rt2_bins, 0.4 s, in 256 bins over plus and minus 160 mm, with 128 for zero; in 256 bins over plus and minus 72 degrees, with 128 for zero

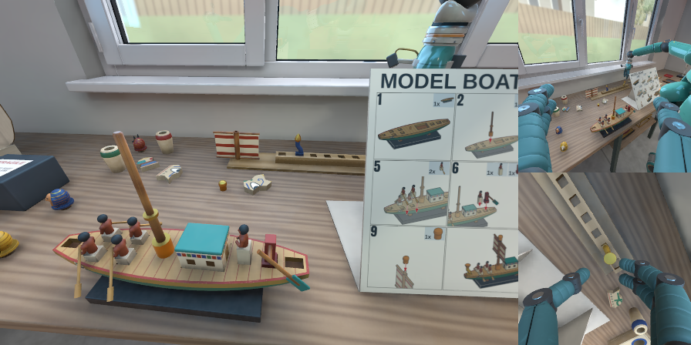R 506 -514 143, 4 -1 -100, 56 -82 3, 38, tips 0 -28 145, 12 27 146, -12 27 147. L 278 354 433, 51 -86 -11, -86 -51 -1, 126, tips 0 75 145, 12 -74 147, -12 -74 147. Base. Head -20 33. Camera 192 -30 293, 79 -29 -55, -34 -94 0

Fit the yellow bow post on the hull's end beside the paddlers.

0 132 126 106 130 130 128 178 128 128 128 128 128 128 128 128 128 128 128 128 128 128 128 0 128 128 128 128 128 128 128 128 128 128 128 128 128 128
